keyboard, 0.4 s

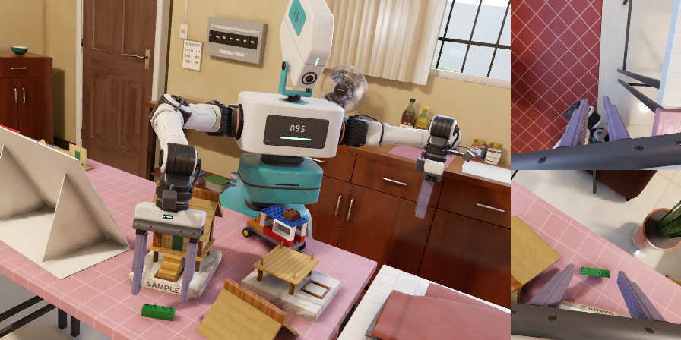R -119 513 740, -2 97 -26, -100 0 10, 83. L 556 462 1208, 0 100 0, -32 0 -95, 27. Base. Camera 1371, 4 31 95, 99 -13 0

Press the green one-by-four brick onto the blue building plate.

R> f5
